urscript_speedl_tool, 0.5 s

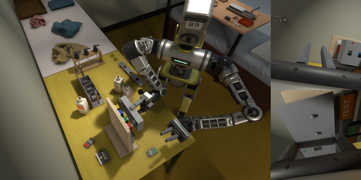R -16 781 462, -74 1 -67, 1 100 0, 87. L 140 784 332, -80 -35 -49, -53 0 85, 28. Base. Camera 995, 0 79 62, 100 0 0

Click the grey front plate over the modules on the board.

speedl(in_tool([0.003, -0.001, 0.020, 0.01, 0.01, 0.00]), a=5) # right
rq_move(77) # right
speedl(in_tool([0.000, 0.000, 0.000, 0.00, 0.00, 0.00]), a=5) # left
rq_move(191) # left
set_base([0.000, 0.000, 0.000])
